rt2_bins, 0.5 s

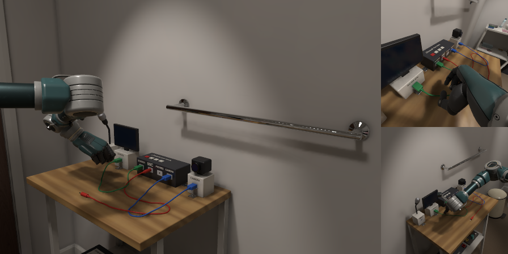R 582 -160 60, 47 5 -88, 11 -99 0, 7, tips 17 31 106, 18 63 108, 6 43 73, -10 41 65, -21 39 59. Base. Camera -181 -1005 441, 83 52 -22, 53 -85 1

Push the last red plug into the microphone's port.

0 102 111 128 128 128 203 238 128 128 128 128 128 128 128 128 129 128 128 128 128 128 128 128 128 128
